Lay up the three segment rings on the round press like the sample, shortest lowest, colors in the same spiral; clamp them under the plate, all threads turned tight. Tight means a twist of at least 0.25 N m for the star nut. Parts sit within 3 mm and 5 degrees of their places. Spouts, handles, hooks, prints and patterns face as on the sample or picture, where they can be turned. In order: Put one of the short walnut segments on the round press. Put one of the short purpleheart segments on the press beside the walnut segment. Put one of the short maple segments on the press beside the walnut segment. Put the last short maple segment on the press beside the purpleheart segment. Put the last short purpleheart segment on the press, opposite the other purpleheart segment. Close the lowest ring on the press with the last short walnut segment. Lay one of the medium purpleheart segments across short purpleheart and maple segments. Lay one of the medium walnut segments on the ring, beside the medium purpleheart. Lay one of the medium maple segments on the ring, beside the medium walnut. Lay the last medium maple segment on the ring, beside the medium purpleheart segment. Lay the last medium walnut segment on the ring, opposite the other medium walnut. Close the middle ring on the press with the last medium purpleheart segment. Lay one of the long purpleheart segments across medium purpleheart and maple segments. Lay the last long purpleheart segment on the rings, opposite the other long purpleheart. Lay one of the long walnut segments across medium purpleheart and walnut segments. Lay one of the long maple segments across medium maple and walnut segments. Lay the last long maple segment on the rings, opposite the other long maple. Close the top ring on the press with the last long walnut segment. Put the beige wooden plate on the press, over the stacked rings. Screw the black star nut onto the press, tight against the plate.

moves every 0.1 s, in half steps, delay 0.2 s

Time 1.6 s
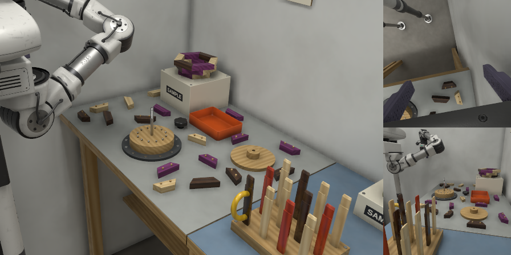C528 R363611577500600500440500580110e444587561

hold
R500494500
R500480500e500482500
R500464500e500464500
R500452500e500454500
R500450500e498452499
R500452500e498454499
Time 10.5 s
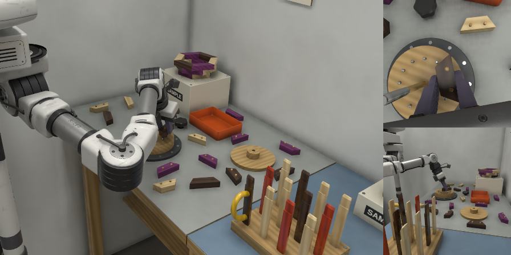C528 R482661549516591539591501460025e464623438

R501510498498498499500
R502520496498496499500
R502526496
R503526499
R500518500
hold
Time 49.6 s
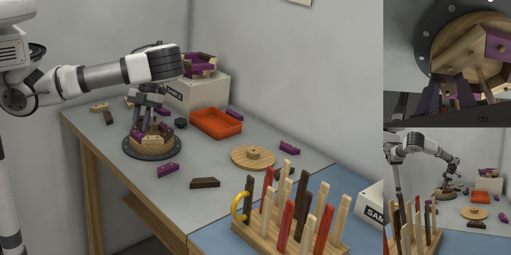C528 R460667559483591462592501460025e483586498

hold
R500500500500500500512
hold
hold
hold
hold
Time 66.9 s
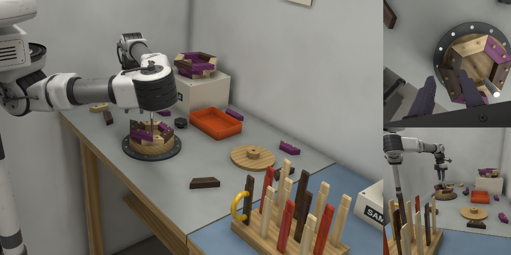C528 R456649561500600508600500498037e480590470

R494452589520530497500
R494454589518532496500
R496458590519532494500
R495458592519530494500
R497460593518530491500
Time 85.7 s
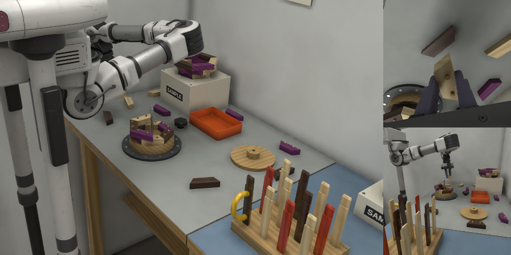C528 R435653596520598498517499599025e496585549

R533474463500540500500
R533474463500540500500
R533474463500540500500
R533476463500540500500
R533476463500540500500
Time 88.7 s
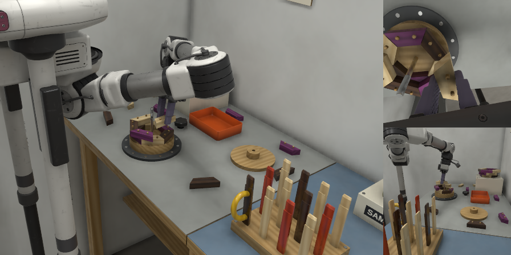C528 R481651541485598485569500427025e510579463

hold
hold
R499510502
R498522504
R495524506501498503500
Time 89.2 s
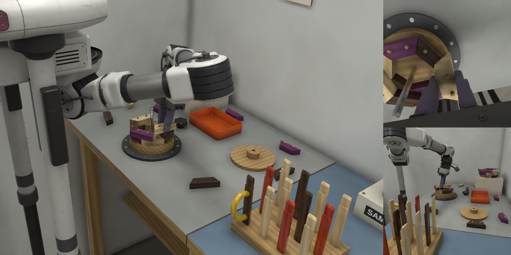C528 R481656541484598488559499420025e510581462

R494518508
R495520506500500500500
R498524504
R500518500
hold
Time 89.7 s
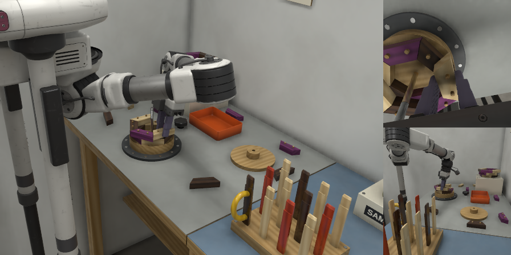C528 R480662542483598487560500420025e512583465

hold
R500500500
hold
hold
hold
R500500500500500500512
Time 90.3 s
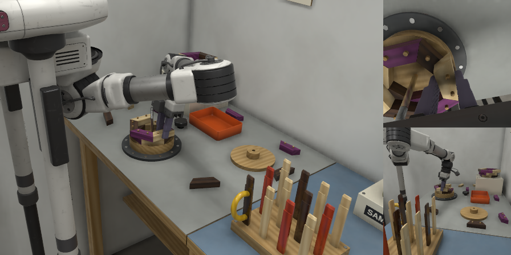C528 R480663542483598488560500420025e512584466

hold
hold
hold
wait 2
R503490499
R511466497501500498500
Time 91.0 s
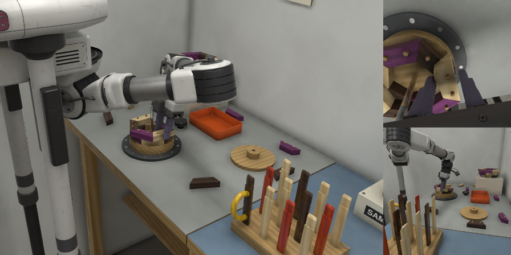C528 R480663542483598487560500420037e512584465

R531452491
R563462483504500497500
R589480476505500496500
R601494474505500496500
R602502472503500495513
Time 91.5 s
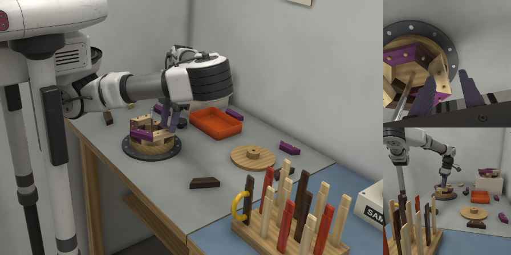C528 R486655540485598489560500420037e509581460

R602506472503500495500
R602508472503500495500
R602512472504500493500
R601514474504500493500
R601514474504500493500
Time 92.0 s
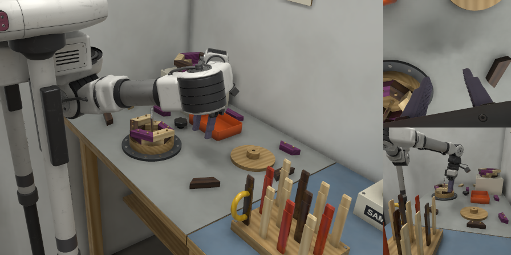C528 R513655533489599493560501420050e505583450

R601516474505500496500
R600516473505500496500
R599518474504500493500e508528502
R599520474504500493500
R600522473503500495500
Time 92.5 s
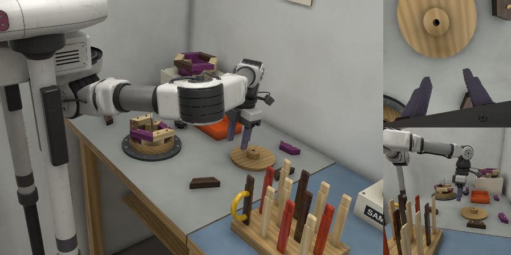C528 R541659526493600497560501420050e506589448

R599522474503500495500
R592522478504500493500
R580524480
R559520486502498496500
R530512495
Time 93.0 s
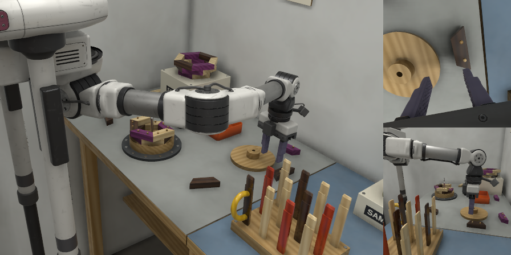C528 R567664518498600500560501420050e509596451

R507502499501500498500
hold
R500498500
hold
hold
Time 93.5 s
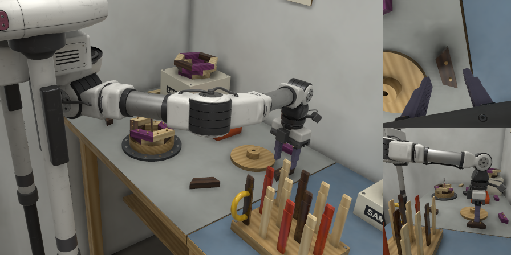C528 R574666516500600501560501420050e511598454

R499500502
hold
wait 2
R500524500501500498500
R499548502501498498500
R499554502
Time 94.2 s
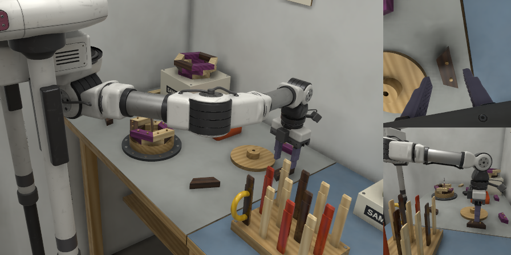C528 R574666517500600501560501420050e511598454

R499542502
R500522500
hold
hold
R500500500500500500460
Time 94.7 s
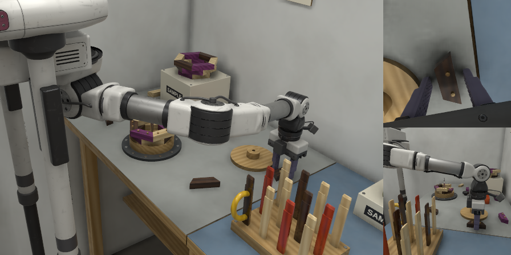C528 R574677517501600501561501421050e511603454

R500500500500500500460
R500500500500500500460
R500500500500500500460
R500500500500500500472
hold
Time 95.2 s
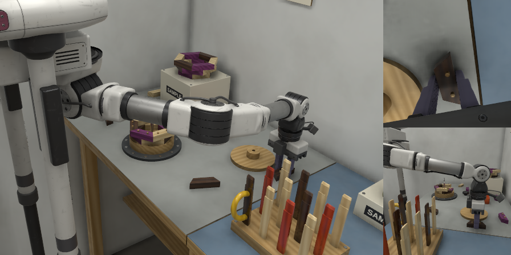C528 R574677517501600501561501421025e511603454

R500494500
R492472507500494500500
R482448518500488500500
R459444535500480500500
R438450551500474500500
R422462559500470500500
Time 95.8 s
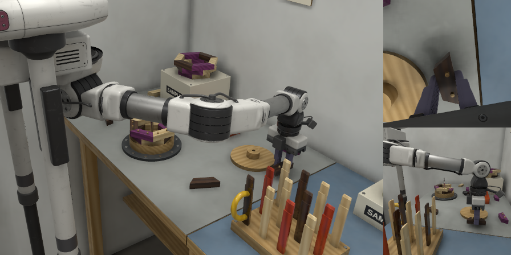C528 R573672519501600501564501423025e511600454

R420468560500468500500
R416474558501468503500
R412476556501470503500
R412478553500470500500
R410480548500470500500
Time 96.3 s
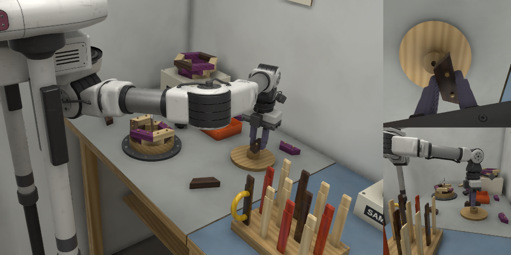C528 R553662533501600501582500443025e510593454

R408482547501470503500e506498514
R407484544501470503500e508498520
R405486541499470502500
R402488537500470500500
R401488534500468500500
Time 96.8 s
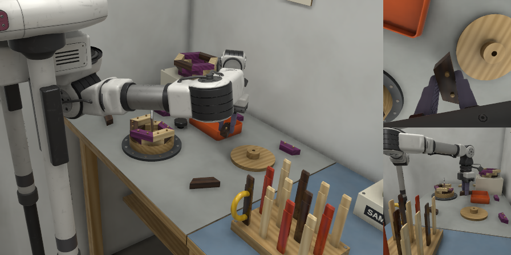C528 R529657546500600501595501468025e511590458

R401490530502468501500
R399496525501470503500
R400500518499472502500
R412504509499474502500
R429510502500478500500
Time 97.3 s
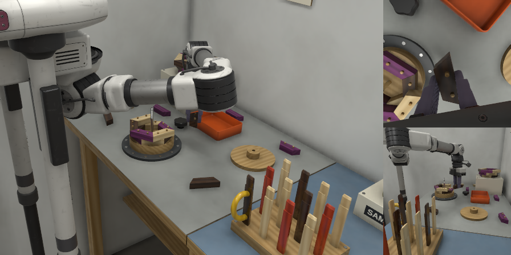C528 R502654555499600501600501496025e513588465

R459508497500488500500
hold
R500500500
hold
R500502500
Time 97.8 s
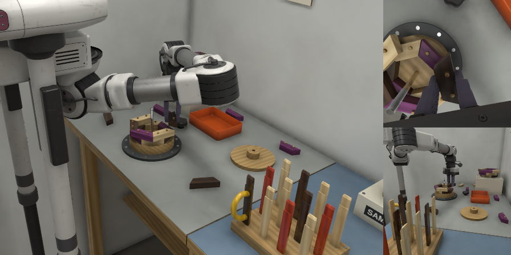C528 R487656556499600500599501512025e515587471

R497512501
R496520500502498501500
R491522500
R489518499
R494522499
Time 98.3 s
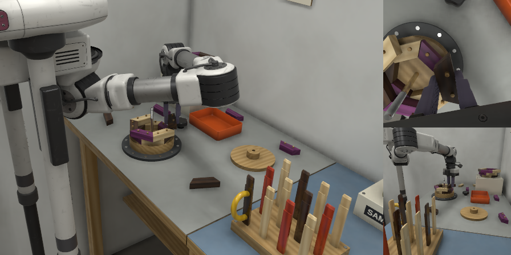C528 R487658556499600501599501512025e515588471

R498524499
R500518500
hold
hold
R500500500
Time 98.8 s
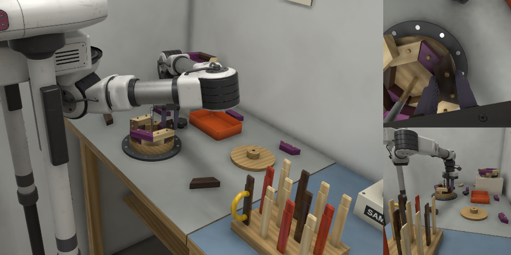C528 R485663556499600501599501513025e516590471

hold
hold
hold
R500500500500500500512
hold
hold
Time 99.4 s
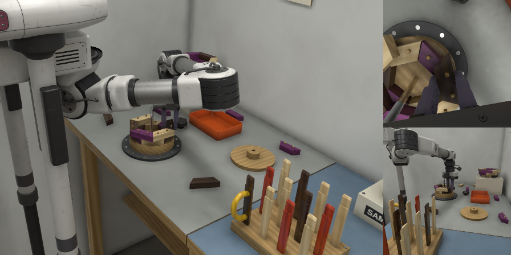C528 R485663556499600501599501513025e516590471

hold
R502500501
R508478502500498500500
R518454505500496500500
R550454512498490499500
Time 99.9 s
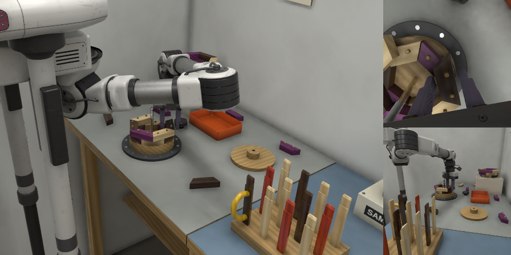C528 R486663556499600501599501513037e516590471

R584470521498486499500
R603488524500482500500
R607498519500480500513
R609504516498482499500
R610508514499482497500
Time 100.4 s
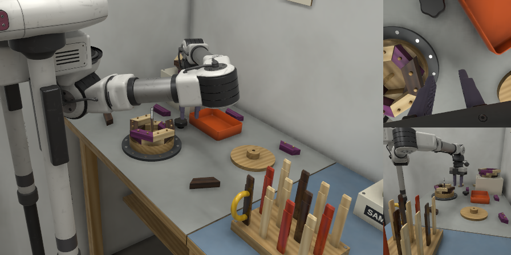C528 R504654560499600501597501524037e515588471

R610512510501482498500
R609514507501482498500
R608514504499480497500
R609516502499480497500
R609516498500482500500
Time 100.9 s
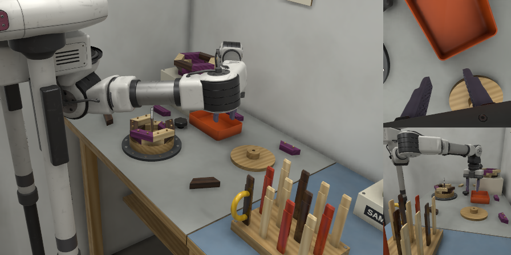C528 R533656563499600500591500540050e517593474

R609516493500482500500
R608520491501482498500
R607522485499482497500
R605522480499482497500
R602524476501480498500
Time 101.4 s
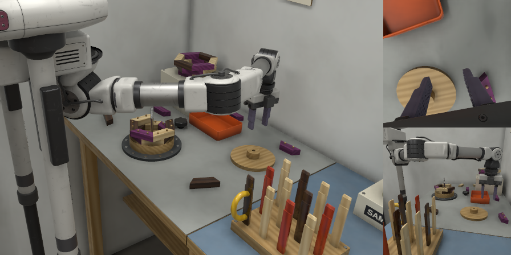C528 R562660561499600501583500555050e519598482

R591524473501482498500
R574522471501486498500
R544516480499492497500
hold
R503500499
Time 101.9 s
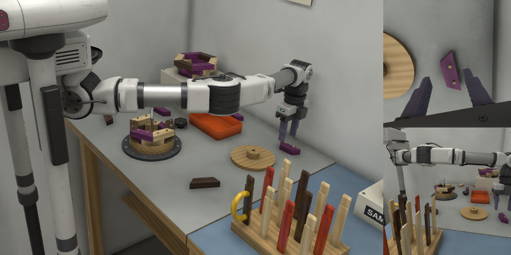C528 R586666554500600501574500567050e520604492

hold
R500500500
hold
R500510500
R500532500502498501500
R499548502
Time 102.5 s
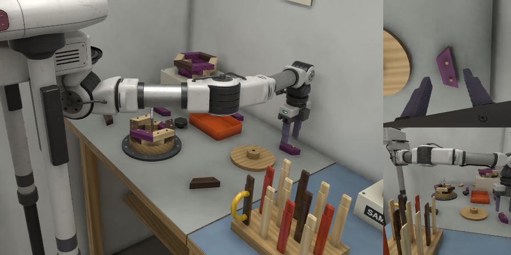C528 R586666554501600500574499568050e520604493

R499548502
R500536500
hold
R500504500
R500498500501500498460
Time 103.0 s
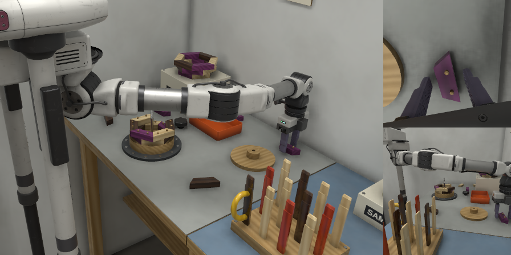C528 R586676554500600501573499568050e520609493

R500500500500500500460
R500500500500500500460
R499500502500500500460
R500500500500500500466
hold
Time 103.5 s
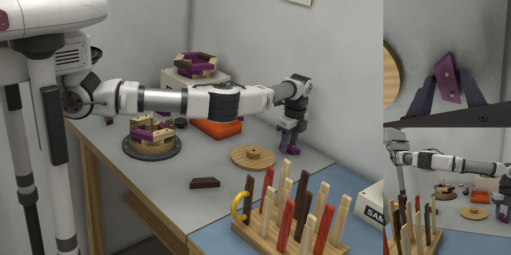C528 R586677554501600501573499568033e520609493

R500498500
R490476502500498500500
R478450504500496500500
R449440507500494500500
R420446511502490501500
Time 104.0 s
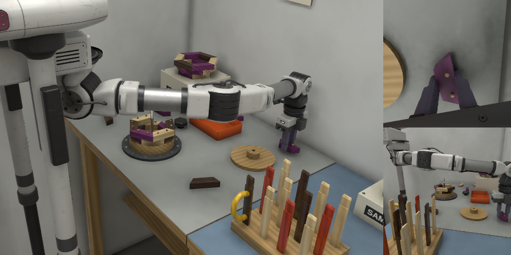C528 R585673554501600501572499569025e520608492

R406454512502488501500
R399460513499490502500
R395466516499490502500e492482460
R395470516501488503500
R395472516501488503500
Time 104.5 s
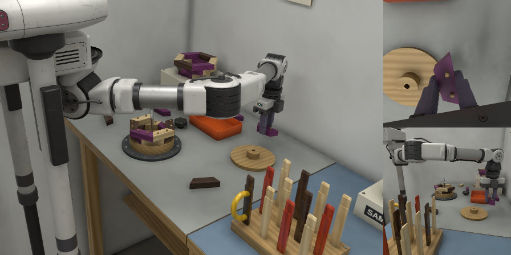C528 R562661557501600501566499575025e518599479

R395472516499490502500
R393476515499490502500
R393478515501488503500
R393478515502488501500
R392480516500490500500
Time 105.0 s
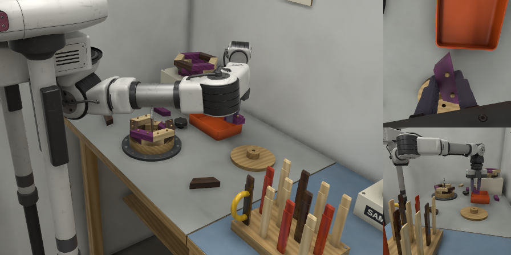C528 R534654561500600501558499581025e517595473

R392482516499490502500
R392486516499488502500
R392488516499488502500
R391492516499490502500
R392500514501490503500
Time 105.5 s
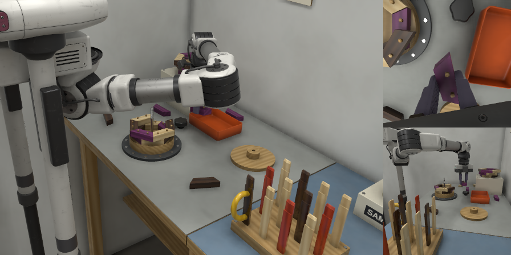C528 R506650565500600501549500587025e516590475

R396508514502488501500
R413524511500490500500
R437538508499492502500
R466532505
hold
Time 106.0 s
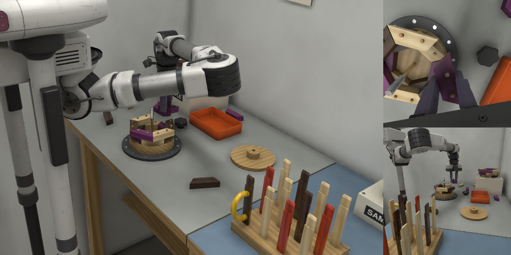C528 R480653569500600500541500591025e517588486

hold
hold
R500512500501498498500
R497522496
R497522494501498498500
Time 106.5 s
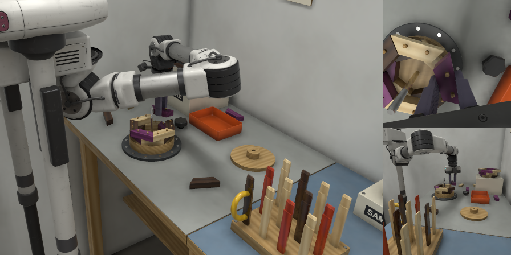C528 R477656569499600500540500592025e518590489

R496518491
R497522492
R499526497
R502518501
R500506500
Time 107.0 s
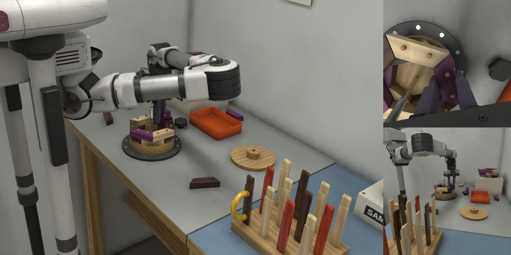C528 R477662567500600501539499592025e518592488

hold
hold
R500500500
hold
hold
hold
R500500500500500500512
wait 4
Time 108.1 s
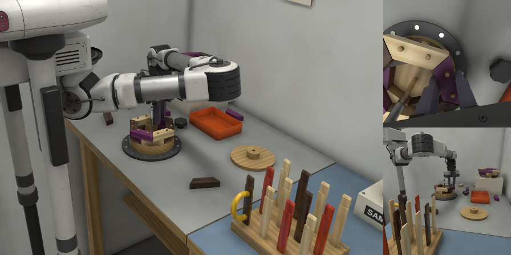C528 R477663567500600501539499592025e519593488

hold
R502488501
R505458503499504502500
R517434511501508503500
R542430528502512505500
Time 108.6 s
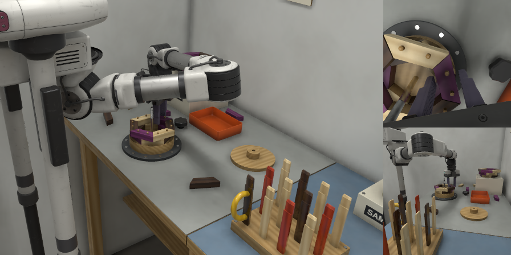C528 R477661567500600501539500592037e518592488

R566444543502516505513
R582464556502518505500
R588482561503518506500
R592496561503518506500
R592504561504518505500
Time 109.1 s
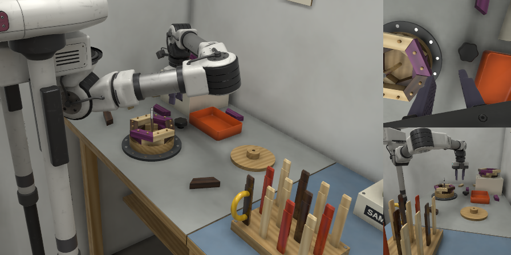C528 R492647578495600503551500586037e518588488

R591510563504518505500
R591516563504518505500
R591520563504518505500
R590526562504518505500
R588532561504518505500
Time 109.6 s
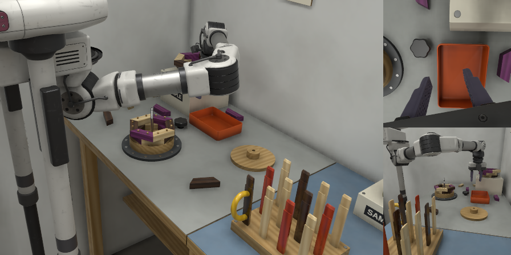C528 R516648594490599508564500577050e518592498

R586538560505518503500
R583548557505518503500
R573556551505516503500
R552562538505514503500
R531558523504512500500
